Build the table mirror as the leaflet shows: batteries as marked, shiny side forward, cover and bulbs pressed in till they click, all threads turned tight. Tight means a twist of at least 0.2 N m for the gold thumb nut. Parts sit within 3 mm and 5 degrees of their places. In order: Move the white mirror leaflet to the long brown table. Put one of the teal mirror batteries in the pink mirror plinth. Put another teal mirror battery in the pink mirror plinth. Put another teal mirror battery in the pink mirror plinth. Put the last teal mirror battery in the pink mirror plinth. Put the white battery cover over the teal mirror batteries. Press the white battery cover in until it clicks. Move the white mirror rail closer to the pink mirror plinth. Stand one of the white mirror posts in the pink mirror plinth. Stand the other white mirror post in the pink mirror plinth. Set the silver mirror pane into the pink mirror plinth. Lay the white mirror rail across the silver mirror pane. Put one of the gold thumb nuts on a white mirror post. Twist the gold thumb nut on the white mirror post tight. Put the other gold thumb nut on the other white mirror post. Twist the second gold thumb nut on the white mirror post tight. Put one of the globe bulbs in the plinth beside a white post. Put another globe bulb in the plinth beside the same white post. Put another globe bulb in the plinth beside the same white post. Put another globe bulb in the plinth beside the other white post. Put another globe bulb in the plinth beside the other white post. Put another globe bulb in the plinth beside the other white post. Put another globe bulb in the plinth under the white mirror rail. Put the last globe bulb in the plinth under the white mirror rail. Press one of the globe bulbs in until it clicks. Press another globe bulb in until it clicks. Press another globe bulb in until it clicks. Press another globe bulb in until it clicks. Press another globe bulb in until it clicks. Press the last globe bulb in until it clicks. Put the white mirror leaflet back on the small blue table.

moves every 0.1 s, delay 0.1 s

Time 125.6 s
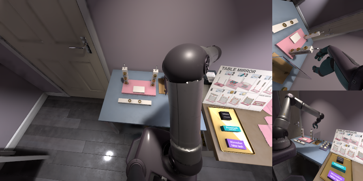C558 R562623377497589545400494506025t515526624i523567625m506567625r490540566l479539560e531547300

R514524506491501495500
hold
R502506500
hold
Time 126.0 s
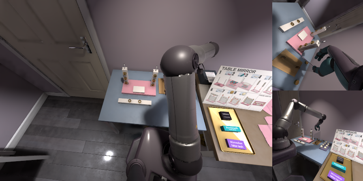C558 R566629379502593537400499507025t515526624i523567625m506567625r490540566l479539560e532552305

hold
hold
R500509498500501501500
R500518497
R500526497
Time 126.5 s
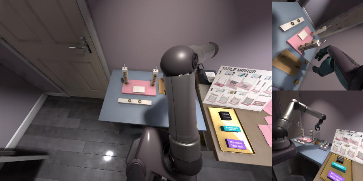C558 R566631379502593537400499508025t515526624i523567625m506567625r490540566l479539560e532552306

R501527498
R501523498
R501518498t500504500i500496500m500495500
R500511499
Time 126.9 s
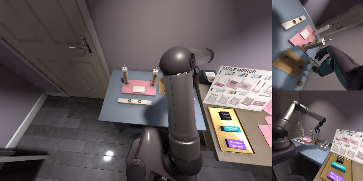C558 R566640378501593537400498508025t515526624i523567625m506567625r490540566l479539560e532555309

Rt500504500i500496500m500495500
Rt500503500i500496500m500495500
Rt500503500i500496500m500495500
Rt500503500i500496500m500495500
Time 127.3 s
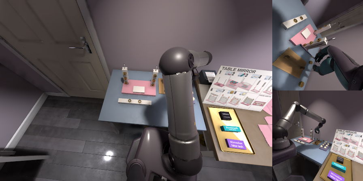C558 R566642378501593537400498508015t515531624i523561625m506560625r490540566l479539560e532556310

Rt500503500i500496500m500495500
Rt499503500i500496500m500495500
Rt499503500i500496500m500495500
Rt500504500i500495500m500496500
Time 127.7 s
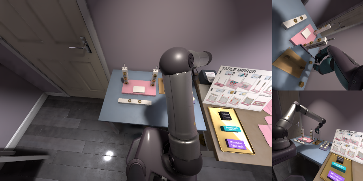C558 R566642378501593537400498508007t515534624i523557625m506555625r490540566l479539560e532556310

Rt500504500i500495500m500497500
Rt500501500i500499500m500499499
R501500499t501505498i499499499m500496498r500500499l500500499
Rt501511496i499497498m499494496r500500497l501500497
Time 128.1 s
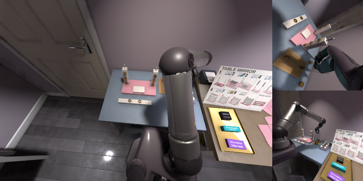C558 R566642378501593537400498508002t515536625i524553626m506553626r490540566l479539560e532556310

Rt501514495i499495497m499493496
R500500498m499493496r500500497l501501497
Ri499495498m500492497r500500497l501500497
Rr500500497
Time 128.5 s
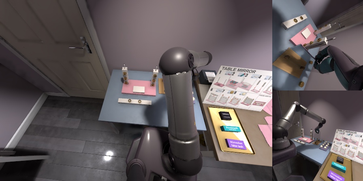C558 R566642378501593537400498508000t515538624i523552624m506552625r490540563l479540556e532556310

Rr500500497l500500498
R501500499
Rr500501497l500500498
hold
R501496499i499496499l500501498
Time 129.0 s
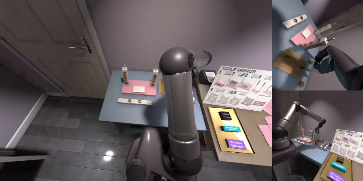C558 R566642378501593537400498508000t515537624i523552624m507551626r491540558l479539553e532556310

R501489499
R501482499m498492496r499501499
R500477498
R500473498r499501499l500501499
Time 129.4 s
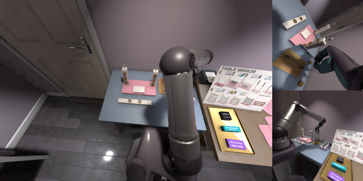C558 R566638378501593537400498508000t515537624i523552625m506552626r490541557l479541552e532554308

R500470499
R497464500500504497500e490488484
R490456501500511492500m500493496r500502499e476482472
R481449502501519486500e460478457
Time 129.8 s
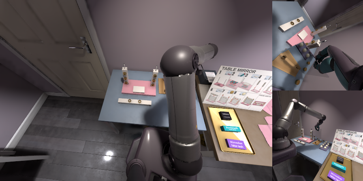C558 R565627379506593537401501512000t515537624i523553625m506551625r490542556l478541551e529550303

R474444502501527480500
R471444501503531477500
R470445499505533475500
R467448494508532473500
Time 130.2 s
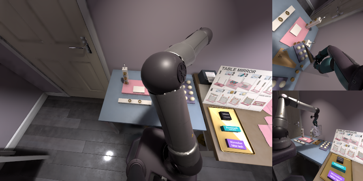C558 R558610379539587531413524543000t515537624i523553625m506551625r490543556l478541551e511544285

R463450489511532471500e416537451
R455451485514531472500
R446452483516530475500
R438455486517527481500
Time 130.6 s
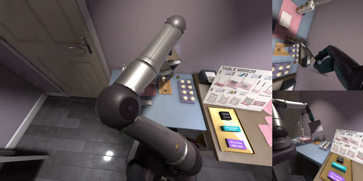C558 R546593375572566521443538573000t516537624i523553625m506551625r490543556l478541551e485558270

R432459493516525490500
R432463502515523500500
R435466510514523510500e489529516
R444470515513523518500e501513525
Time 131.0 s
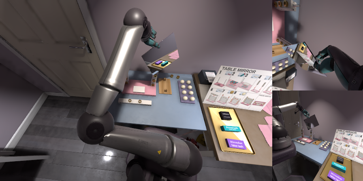C558 R524580374579560511468525591000t516537624i523553625m506551625r490543556l478541551e473576268

R453475517513524524500e509501530
R466483516512525528500e513495530
R478490512511526529500e514493525
R490498507508524527500
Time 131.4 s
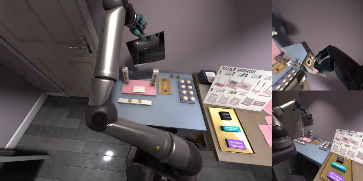C558 R509574379560580501490506599000t516537624i523553625m506551625r490543556l478541551e476576277

R496505503506519522500t499513496i499495498
R500511501504513516500
R501515499503508510500
R501517498
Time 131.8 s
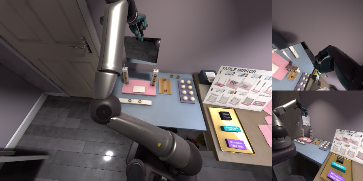C558 R508577380541591497508500600000t515537624i523553625m506551625r490543556l478541551e477576280

R500518498
R500519499
R501519499
R501519499
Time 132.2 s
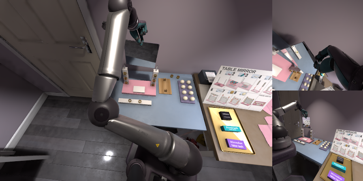C558 R507584380540592497510499600000t515537624i523553625m506551625r490543556l478541551e475579279

R501518498
R501514498
R501508498
hold
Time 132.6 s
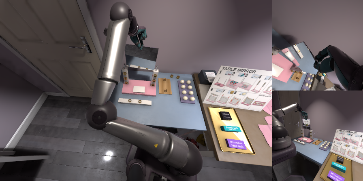C558 R508589380540592497509499600000t515538624i523553625m506551625r490543556l478541551e473582277

hold
R500499499
hold
hold
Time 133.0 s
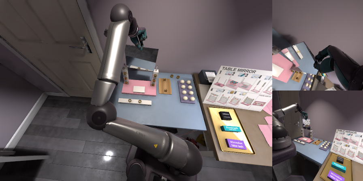C558 R507590380540592497509499600000t515538624i523553625m506551625r490543556l478541551e473582277

hold
R501498498
hold
hold
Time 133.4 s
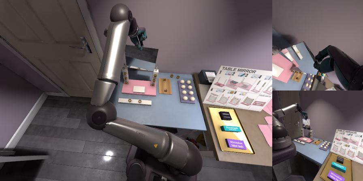C558 R507590380540592497509499600000t515538624i523553625m506551625r490543556l478541551e473582277

R500498499500499500500
R500499499500498500500
R501499499500497499500
R501499499500496499500
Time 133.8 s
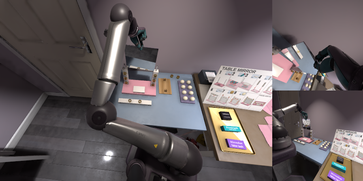C558 R507590380540591497508500600000t515538624i523553625m506551625r490543556l478541551e473582277

R501499499500496499500t498513495m499494497
R501499499500496499500
R501500499500496499500
R501500499499496499500
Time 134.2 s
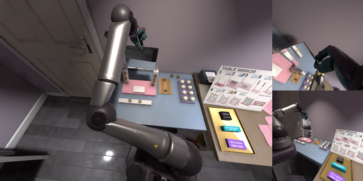C558 R508590381542591499503500600000t514538624i523553625m506551626r490543556l478541551e473581276

R501500499499496499500
R501500499500497499500
R501501499500497499500
R500502499
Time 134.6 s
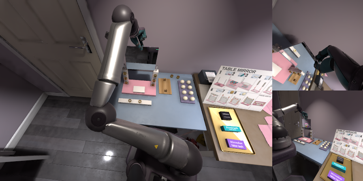C558 R508590381543590500499500600000t514538624i523553625m505551626r490543556l478541551e473581276

R500502499
R499502499
R498501499
R497500499
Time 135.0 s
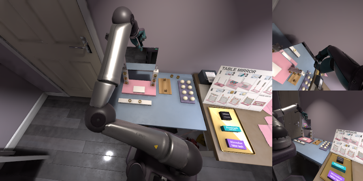C558 R507591381543590500498500600000t514538624i523553625m505551626r490543556l478541551e472581275

R496499499
R496499499
hold
hold
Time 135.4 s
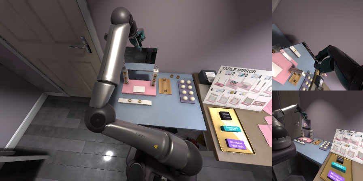C558 R506592381543590500498500600000t514538624i523553625m505551626r490543556l478541551e472582275

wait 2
R501497498501500499500
R502495498
R504495498501501498500
R504495498501501498500
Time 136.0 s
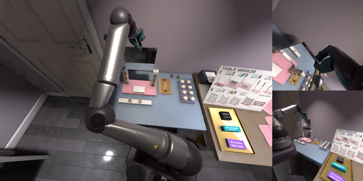C558 R506591381544590501498500600000t514538624i523553625m505551626r490543556l478541551e472582275

R505496498502501497500
R504496498502501497500
hold
hold
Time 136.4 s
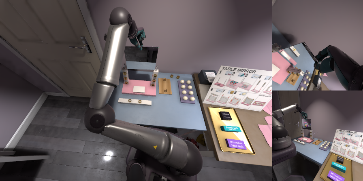C558 R507590381547588502499498600000t514538624i523553625m505551626r490543556l478541551e471583275

hold
R501499499
hold
hold
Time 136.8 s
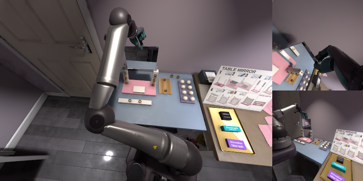C558 R508590381547588502500498600000t514538624i523553625m505551626r490543556l478541551e471583275

R501501499501501501500
R502502499
R502504499501501502500
R501504498
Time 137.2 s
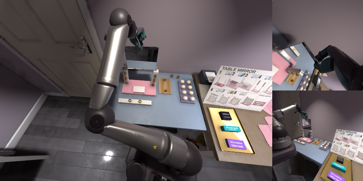C558 R508590381546589502500497600000t514538624i523553625m505551626r490543556l478541551e471584275

R499503499
R498502499
R497500499
R497499499t499512496m500493496
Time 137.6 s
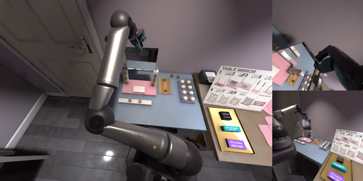C558 R507592381545589502501497600000t514538624i523553625m505551626r490543556l478541551e471584274

R497498499
R497499499
R498499499
hold
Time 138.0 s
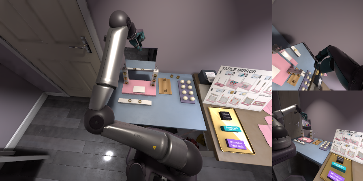C558 R506592381545589502501497600000t514538624i523553625m506551625r490543556l478541551e471585274

hold
hold
R502499498500500501500
R503500498500500502500
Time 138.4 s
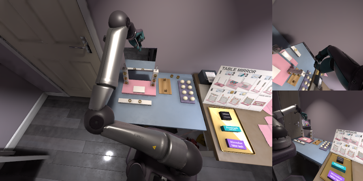C558 R506592381545589502501497600000t514538624i523553625m506551625r490543556l478541551e471585274

R504500498
R504501498501500502500
R503501498501500502500
R503501498
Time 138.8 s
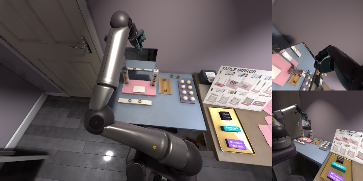C558 R507593381543590503501496600000t514538624i523553625m506551625r490543556l478541551e471584274

hold
R502500499
hold
hold
R502501499500500501500
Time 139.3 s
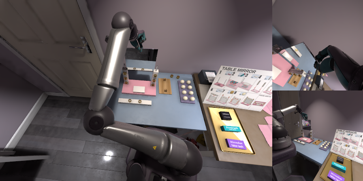C558 R507593381543590503501496600000t514538624i523553625m506551625r490543556l478541551e471584274

R504504499500500502500
R504507499500500503500
R503510499
R502513499e498502496
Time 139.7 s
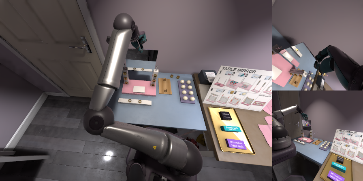C558 R508595381540591503501496600000t514538624i523553625m506551625r490543556l478541551e471584274

R502516499
R502519498
R501523498
R500529499
